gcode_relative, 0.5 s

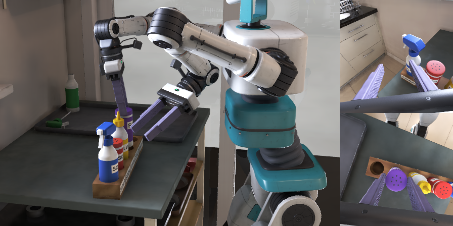R 463 -55 181, -17 0 -98, 2 100 0, 54. L 396 184 192, 71 46 -53, 55 -84 0, 65. Base. Camera 354 1566 701, -2 -95 -31, -100 2 0

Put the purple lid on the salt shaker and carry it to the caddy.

T1 G91 G1 X-0.1 Y0.4 Z-15.6 A0.0 B0.0 C0.0 S41.3
